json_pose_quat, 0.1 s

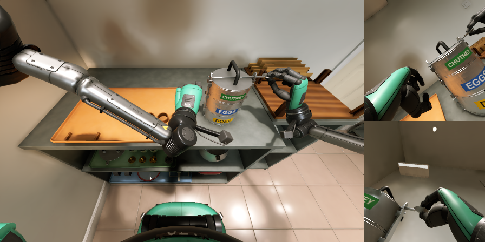R 546 -315 1005, 80 59 9, -6 -6 100, 0, tips 15 39 123, 23 53 125, 6 53 125, -10 43 56, -22 42 51. L 489 -48 949, 70 -13 -70, -69 13 -71, 10, tips 17 -29 107, 18 -65 108, 6 -44 74, -10 -40 66, -21 -39 59. Base. Head 0 42. Camera 157 0 1245, 62 0 -79, 0 -100 0
{"right": {"position": [0.546, -0.315, 1.005], "rotation": [0.327, 0.308, 0.602, 0.660], "gripper": 0.000, "thumb": [0.015, 0.039, 0.123], "index": [0.023, 0.053, 0.125], "middle": [0.006, 0.053, 0.125], "ring": [-0.010, 0.043, 0.056], "little": [-0.022, 0.042, 0.051]}, "left": {"position": [0.489, -0.048, 0.949], "rotation": [0.247, -0.589, 0.711, -0.296], "gripper": 0.010, "thumb": [0.017, -0.029, 0.107], "index": [0.018, -0.065, 0.108], "middle": [0.006, -0.044, 0.074], "ring": [-0.010, -0.040, 0.066], "little": [-0.021, -0.039, 0.059]}, "base": [0.000, 0.000, 0.000], "head": [-0.001, 0.732]}

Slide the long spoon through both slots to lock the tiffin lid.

{"right": {"position": [0.546, -0.312, 1.005], "rotation": [0.326, 0.308, 0.602, 0.660], "thumb": [0.022, 0.088, 0.089], "index": [0.017, 0.027, 0.109], "middle": [0.003, 0.024, 0.103], "little": [-0.021, 0.042, 0.051]}, "left": {"thumb": [0.017, -0.028, 0.106], "little": [-0.021, -0.040, 0.059]}}
